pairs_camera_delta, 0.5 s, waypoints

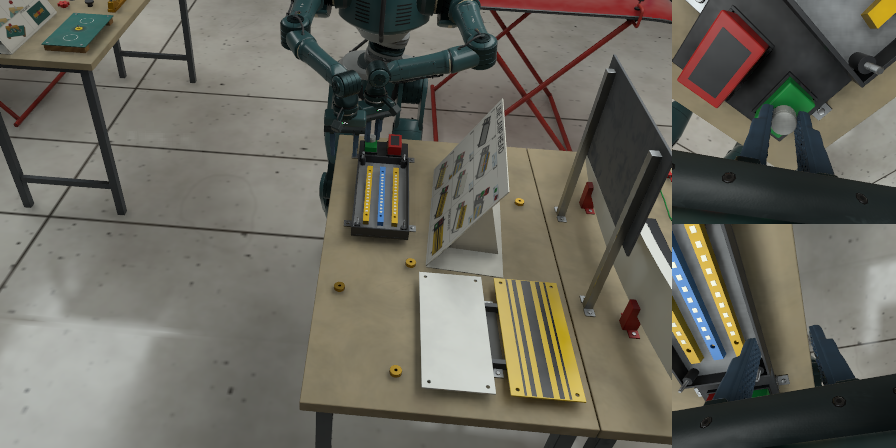R 22 -204 1723, -3 75 66, -100 -5 2, 49. L 110 -266 1876, -4 75 66, -90 26 -35, 23. Base. Camera 1092, 3 -75 -66

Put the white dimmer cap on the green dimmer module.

R: position x=+0 y=+1 z=+1 | L: position x=+0 y=+10 z=+9 rotation rx=-0.5 ry=+0.0 rz=-0.1 grip=-22 | base forward=+0 left=+0 turn_left=+0.0
